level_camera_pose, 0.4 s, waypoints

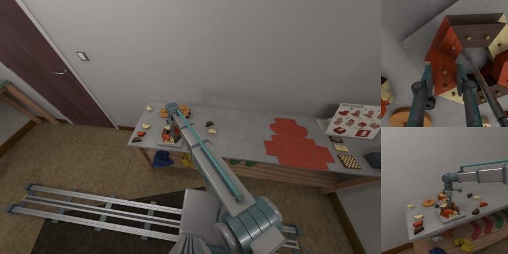R -126 832 614, 0 100 0, -61 0 -79, 32. Base. Camera 899, 0 80 60, 100 0 0
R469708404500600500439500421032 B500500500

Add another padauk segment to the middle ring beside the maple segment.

R469713403500600500439500421000
